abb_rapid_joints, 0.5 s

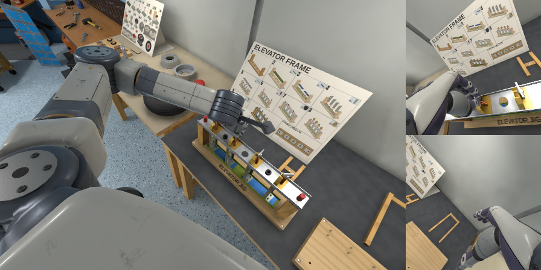R joints 114 90 -65 108 -86 102 -161, 391 -470 557, 0 0 -100, 100 0 0, 96, tips 15 -12 123, 21 106 124, 4 106 125, -13 107 122, -28 104 102. L joints 80 50 -94 126 40 -79 86, 495 154 226, 0 -1 -100, -100 -5 0, 0, tips 16 -41 124, 23 -53 125, 5 -53 124, -10 -40 59, -21 -40 54. Torso joints 861. Base. Camera 112 42 706, 51 34 -79, 56 -83 0
T_ROB_R: MoveAbsJ [113.7,89.8,-64.6,107.9,-86.3,101.6,-161.5], vmax, fine, tool0;
T_ROB_R: g_MoveTo 96.0;
T_ROB_R: Set_thumb [15.0,-12.0,123.1];
T_ROB_R: Set_index [21.1,105.7,124.2];
T_ROB_R: Set_middle [4.0,106.3,125.3];
T_ROB_R: Set_ring [-12.5,106.7,121.6];
T_ROB_R: Set_little [-28.1,104.4,102.2];
T_ROB_L: MoveAbsJ [79.7,49.6,-94.3,126.1,40.2,-79.2,85.9], vmax, fine, tool0;
T_ROB_L: g_MoveTo 0.0;
T_ROB_L: Set_thumb [15.5,-40.6,123.5];
T_ROB_L: Set_index [23.4,-53.5,125.5];
T_ROB_L: Set_middle [5.3,-52.6,124.3];
T_ROB_L: Set_ring [-9.6,-39.8,59.1];
T_ROB_L: Set_little [-21.1,-39.5,54.0];
Set_torso [861.0];
Set_base [0.0,0.0,0.0];

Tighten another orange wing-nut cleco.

T_ROB_R: MoveAbsJ [114.0,89.1,-64.3,107.2,-86.4,102.3,-161.5], vmax, fine, tool0;
T_ROB_L: MoveAbsJ [86.3,57.9,-99.9,120.6,61.7,-48.0,34.4], vmax, fine, tool0;
T_ROB_L: Set_thumb [21.4,-80.3,98.9];
T_ROB_L: Set_index [18.4,-31.1,113.5];
T_ROB_L: Set_middle [4.8,-34.0,111.9];
T_ROB_L: Set_ring [-9.7,-40.9,56.9];
T_ROB_L: Set_little [-21.2,-40.6,51.8];
Set_torso [856.3];
